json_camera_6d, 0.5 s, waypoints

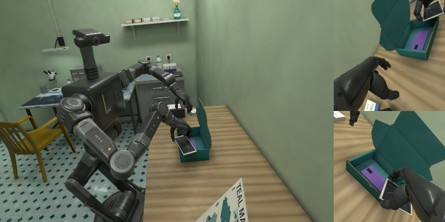R 75 143 1032, 9 89 44, 96 -20 20, 64, tips 15 6 124, 24 85 125, 7 86 125, -10 43 56, -22 41 51. L 108 -7 1296, 9 90 43, -82 -18 55, 75, tips 15 -1 124, 24 -92 126, 6 -92 125, -10 -40 66, -21 -39 60. Base. Camera 1548, -8 -90 -44
{"right": {"position": [0.075, 0.143, 1.032], "rotation": [-0.267, -0.403, 0.876, 0.960, -0.196, 0.202], "gripper": 0.064, "thumb": [0.015, 0.006, 0.124], "index": [0.024, 0.085, 0.125], "middle": [0.007, 0.086, 0.125], "ring": [-0.010, 0.043, 0.056], "little": [-0.022, 0.041, 0.051]}, "left": {"position": [0.108, -0.007, 1.296], "rotation": [-0.570, 0.399, -0.719, -0.817, -0.178, 0.548], "gripper": 0.075, "thumb": [0.015, -0.001, 0.124], "index": [0.024, -0.092, 0.126], "middle": [0.006, -0.092, 0.125], "ring": [-0.010, -0.040, 0.066], "little": [-0.021, -0.039, 0.060]}, "base": [0.000, 0.000, 0.000]}

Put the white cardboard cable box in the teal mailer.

{"right": {"position": [0.121, 0.100, 1.125], "rotation": [-0.056, -0.433, 0.900, 0.994, -0.105, 0.011], "gripper": 0.049, "thumb": [0.015, 0.026, 0.123], "index": [0.023, 0.076, 0.126], "middle": [0.006, 0.077, 0.124], "ring": [-0.011, 0.043, 0.055], "little": [-0.021, 0.041, 0.050]}, "left": {"position": [0.166, -0.040, 1.418], "rotation": [-0.820, 0.306, -0.484, -0.566, -0.307, 0.765], "gripper": 0.075, "thumb": [0.015, -0.002, 0.125], "index": [0.024, -0.092, 0.126], "middle": [0.006, -0.092, 0.125], "ring": [-0.009, -0.040, 0.066], "little": [-0.021, -0.039, 0.060]}, "base": [0.000, 0.000, 0.000]}
